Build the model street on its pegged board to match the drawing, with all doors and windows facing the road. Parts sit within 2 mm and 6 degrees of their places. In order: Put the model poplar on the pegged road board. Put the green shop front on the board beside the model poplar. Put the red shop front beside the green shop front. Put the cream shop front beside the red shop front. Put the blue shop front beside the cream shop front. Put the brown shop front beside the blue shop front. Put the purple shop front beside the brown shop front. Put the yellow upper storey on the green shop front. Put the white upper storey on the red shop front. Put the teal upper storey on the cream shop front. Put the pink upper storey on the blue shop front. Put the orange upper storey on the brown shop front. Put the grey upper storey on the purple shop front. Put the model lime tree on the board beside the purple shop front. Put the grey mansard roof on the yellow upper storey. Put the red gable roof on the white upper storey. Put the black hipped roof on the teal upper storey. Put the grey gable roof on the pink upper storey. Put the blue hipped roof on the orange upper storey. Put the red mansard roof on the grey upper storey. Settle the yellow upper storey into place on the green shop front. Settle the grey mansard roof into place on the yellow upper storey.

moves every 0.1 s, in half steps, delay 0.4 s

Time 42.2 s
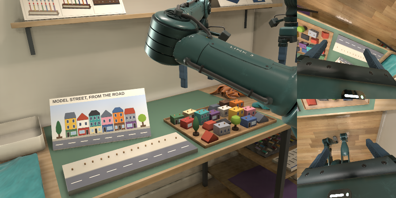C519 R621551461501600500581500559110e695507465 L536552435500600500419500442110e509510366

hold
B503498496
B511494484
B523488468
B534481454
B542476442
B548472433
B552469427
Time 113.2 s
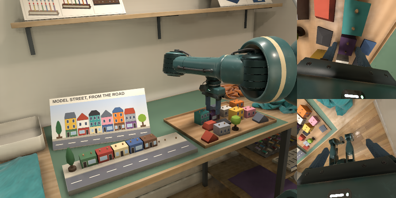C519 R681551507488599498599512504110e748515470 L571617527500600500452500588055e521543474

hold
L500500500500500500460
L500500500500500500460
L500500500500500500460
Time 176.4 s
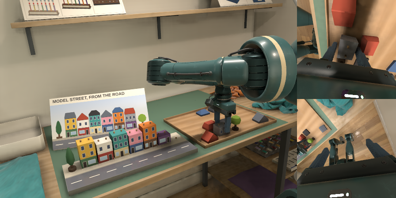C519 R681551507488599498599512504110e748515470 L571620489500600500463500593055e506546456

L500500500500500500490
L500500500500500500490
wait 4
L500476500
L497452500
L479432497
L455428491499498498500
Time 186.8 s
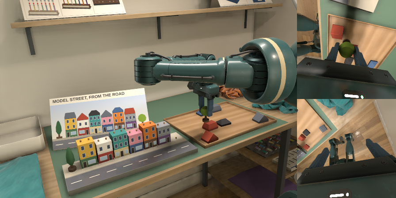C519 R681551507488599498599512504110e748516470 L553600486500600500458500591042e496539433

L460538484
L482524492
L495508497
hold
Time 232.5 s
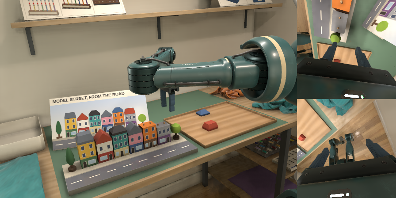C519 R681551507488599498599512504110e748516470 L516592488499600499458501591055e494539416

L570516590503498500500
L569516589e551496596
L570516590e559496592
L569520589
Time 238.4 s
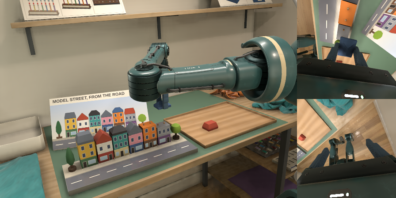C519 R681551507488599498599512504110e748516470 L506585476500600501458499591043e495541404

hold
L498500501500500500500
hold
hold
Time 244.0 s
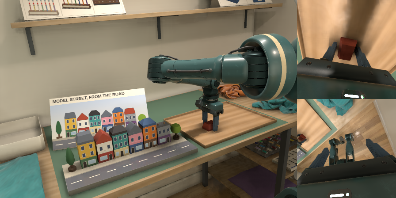C519 R681551507488599498599512504110e749515470 L562625502499600500452500588055e507544457

L500502500500500500490
L500502500500500500490
L500500500500500500490
hold
hold
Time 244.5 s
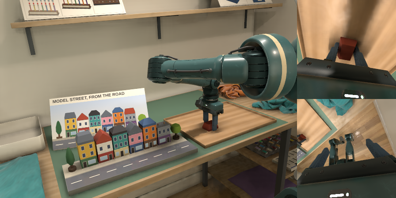C519 R681551507488599498599512504110e749515470 L562625502500600500452500588043e507544457

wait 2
L482484492
L465466480
L445444471500502500500
L436434463
L428428462500502500500
L428428459500504500500
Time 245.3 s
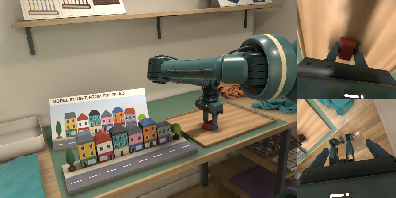C519 R681551508488599498599512504110e749515470 L561624501500600500452500588043e506544456

L425426459
L426428458498504501500
L426428461
L425428459497504500500
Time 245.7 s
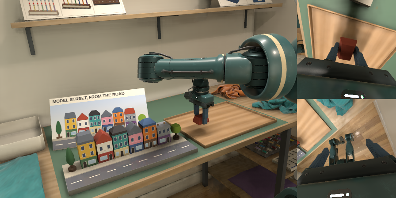C519 R681551507488599498599512504110e749515470 L548611494500600501453499588043e498539441

L421434457
L418452457500502500500
L423498460500502500500
L437542467
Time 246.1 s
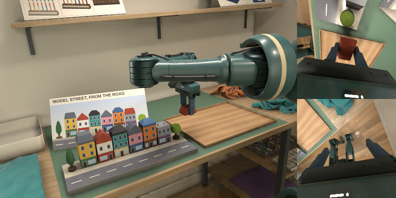C519 R681551507488599498599512504110e749515470 L533596486500600501456499590043e494537421

L458560479498502501500
L475552487
L490530495
hold
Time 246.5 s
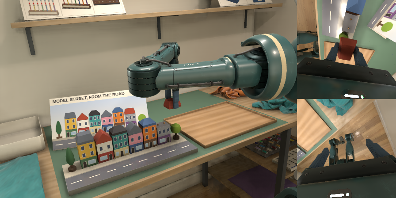C519 R681551507488599498599512504110e749515470 L516587477500600501458500591043e494539405

hold
hold
L500500500
L497500500
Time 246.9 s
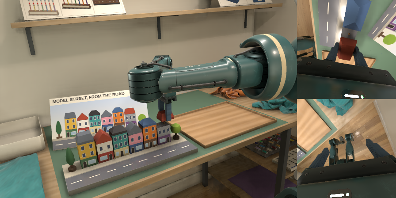C519 R681551507488599498599512504110e749515470 L510597474500600500458500591043e495540400

L488502495
L478504490500500503500
L477504488
L482502492498500501500
L490508495e502506496
L496514498e502506499
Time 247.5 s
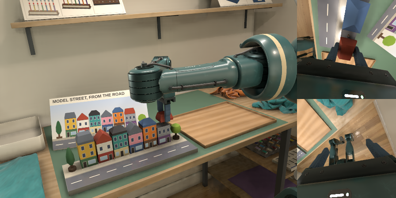C519 R681551507488599498599512504110e749515470 L509597474500600500458500591043e495540400

L500518500e501504502
L501518502e501500502
L501514502
hold
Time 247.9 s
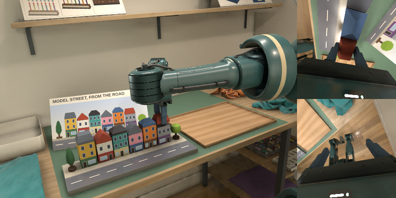C519 R681551507488599498599512504110e748515470 L506599472499600499458500591043e496541398

hold
hold
L499502498500500500512
hold
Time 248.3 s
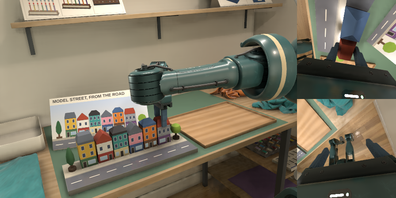C519 R681551507488599498599512504110e748515470 L506602472499600499458500591043e496541398

L500502500
hold
L500486500
L500460500
L511440509
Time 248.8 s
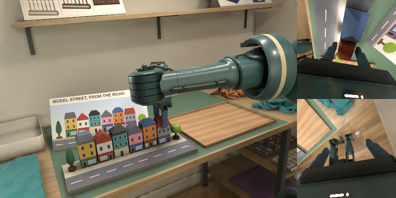C519 R681551507488599498599512504110e749515470 L505602472499600500458500591055e496541398

L534434524
L558446540498500501540
L579468551498500501540
L591484559500500500540
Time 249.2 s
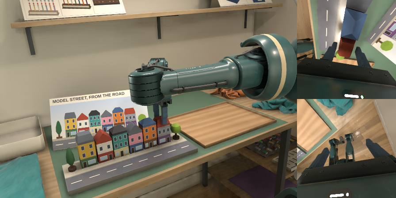C519 R681551507488599498599512504110e749515470 L506597472499600500458500591055e496541398

L595492561502500499540e503472598
L595494561500500500540
L595494561500500500540
L595496561502500499540
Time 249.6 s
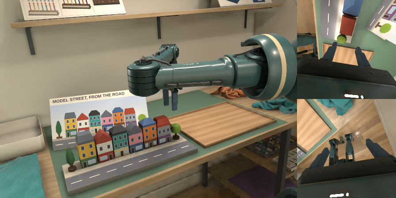C519 R681551507488599498599512504110e749515470 L519587481498600499458500591055e494538408

L593494562502500499536
L592496561e541478602
L591500559e547480597
L583506553e549484584
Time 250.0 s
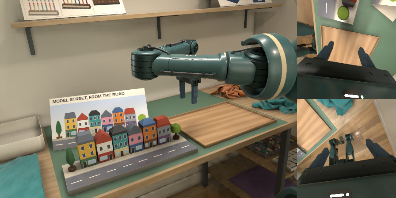C519 R681551507488599498599512504110e749515470 L539586493498600499458500591078e496533430

L565514542e539498564
L542514527e527502540
L519508513
hold
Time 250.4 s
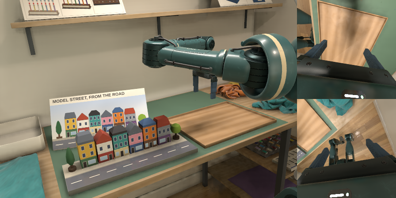C519 R681551507488599498599512504110e749515470 L555585504498600499458500591110e504529451

hold
L480500483500500500460
L459498464500500500460
L437498446502500499460
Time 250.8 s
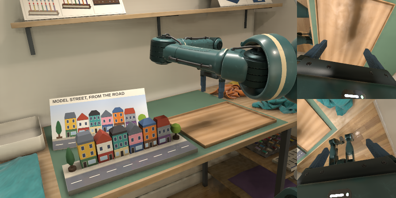C519 R681551507488599498599512504110e749515470 L565588510498600499458500591110e510528461

L428498438500500500460
L418498433500500500468
L416496433
L411498434
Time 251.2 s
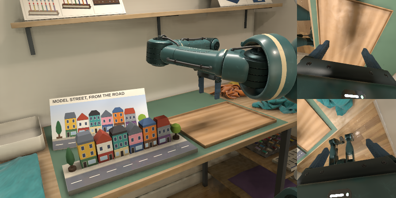C519 R681551508488599498599512504110e749515470 L561588507498600499458500591097e507529457

L411498437
L407498438
L408498439
L406498444
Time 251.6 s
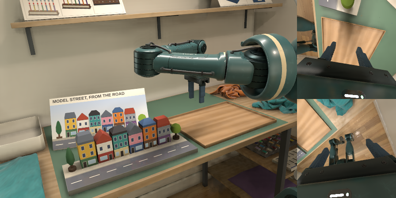C519 R681551507488599498599512504110e749515470 L543587492499600500458499591057e497532436

L406498446
L402498448
L403498452499500498500e516522433
L400498452e514520443
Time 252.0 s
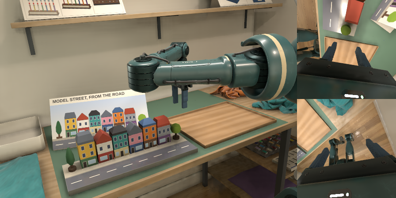C519 R681551507488599498599512504110e749515470 L526587481499600500458499591056e494537413

L400498454e515520453
L398500456
L398498459
L400500457
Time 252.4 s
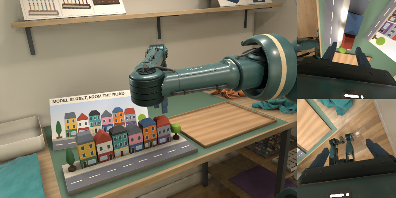C519 R681551507488599498599512504110e749515470 L503586469500600500458500591056e496541396

L400498457
L400498457e502504496
L398498459e498500504
L398496459e496500511
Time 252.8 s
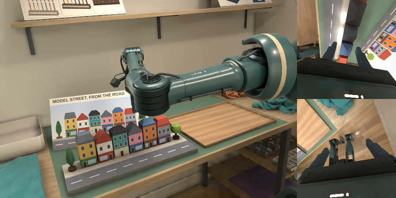C519 R681551507488599498599512504110e749515470 L482586460500600500458500591056e499544388

L398498459
L404502459
L410506464
L428510469
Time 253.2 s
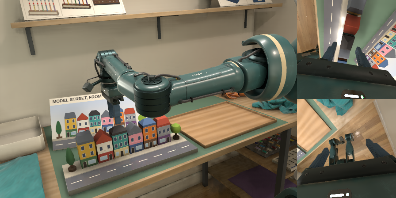C519 R681551507488599498599512504110e749515470 L461585451500600500458500591056e499544387

L449514478
L472510490
hold
hold
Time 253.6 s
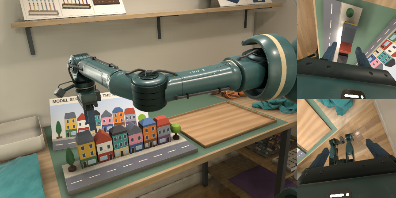C519 R681551507488599498599512504110e749515470 L442586443501600500458500591056e497543392

hold
L503512503
L504526502
L503538500
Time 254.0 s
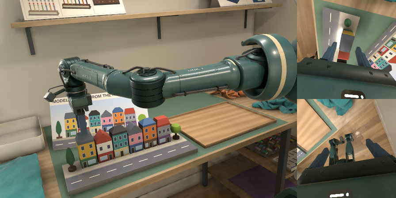C519 R681551507488599498599512504110e749515470 L437588441500600500458500591056e496542395

L502540499
L500534500
L500524500
L500514500
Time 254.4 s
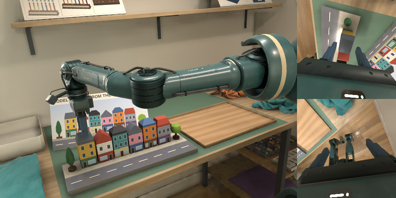C519 R681551507488599498599512504110e749515470 L438591441500600500458500591056e497542394

hold
hold
L500498500500500500460
L500498500500500500460
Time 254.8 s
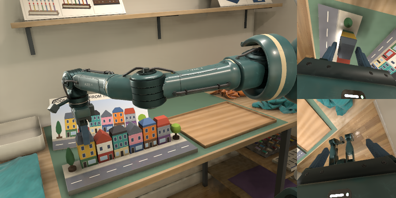C519 R681551507488599498599512504110e749515470 L438598441500600500458500591056e497542394

L500500500500500500460
L500500500500500500460
L500500500500500500490
L500500500500500500490
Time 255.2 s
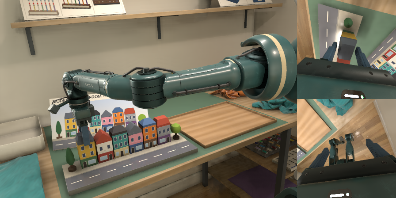C519 R681551507488599498599512504110e749515470 L438598441500600500458500591050e497542394

L500500500500500500490
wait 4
L501500502
hold
L503500503
hold
hold
hold
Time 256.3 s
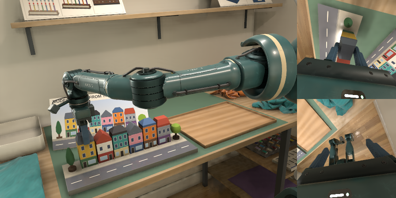C519 R681551507488599498599512504110e749515470 L438598441500600500458500591043e497542394

L501500502500500500512
hold
hold
hold
L500486500
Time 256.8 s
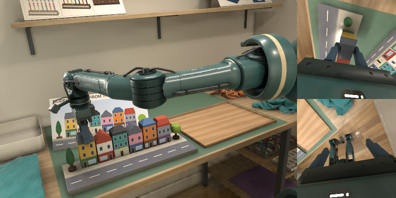C519 R681551507488599498599512504110e749515470 L438598441500600500458500591043e497542394

L500462500
L505438488500500500540
L512426465500500500540e507510475
L523432438500500500540e515516453
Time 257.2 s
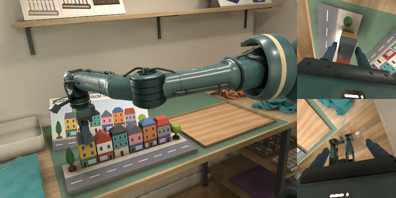C519 R681551507488599498599512504110e749515470 L438598442500600500458500591055e497542394

L530448416500500500540e526522435
L536466400499500498500e535508422
L536476398e543486415
L532488406e545474421
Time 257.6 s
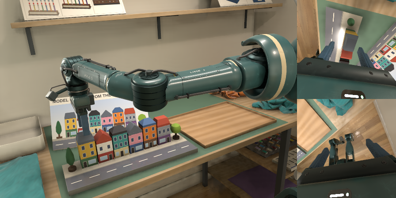C519 R681551507488599498599512504110e749515470 L440585437499600500458500591074e498542391

L527500424e543470434
L518508453e530474455
L507506478e516486481
hold
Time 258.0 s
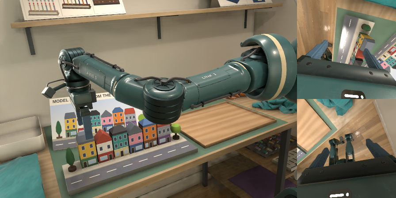C519 R681551507488599498599512504110e749515470 L447578417499600500458500591109e504544376

L500500500
hold
hold
hold
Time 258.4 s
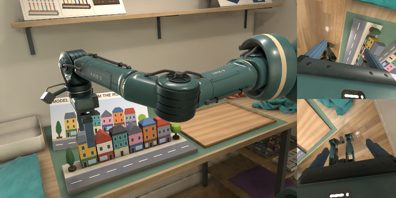C519 R681551507488599498599512504110e749515470 L450579408500600500459500591110e511539366

hold
hold
L502500499
hold
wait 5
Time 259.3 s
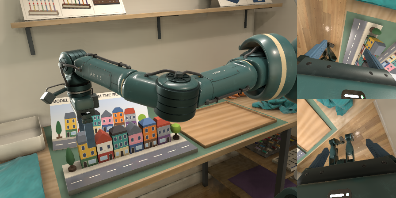C519 R681551507488599498599512504110e749515470 L450579408500600500459500591110e511539366

hold
hold
hold
hold
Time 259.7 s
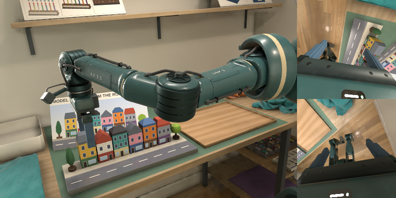C519 R681551507488599498599512504110e749515470 L450579408500600500459500591110e511539366

hold
hold
hold
hold
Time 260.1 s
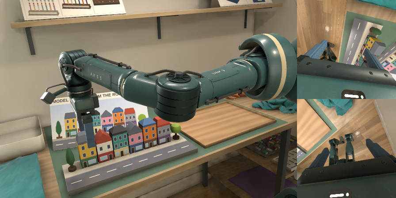C519 R681551507488599498599512504110e749515470 L450579408500600500459500591110e511539366

done
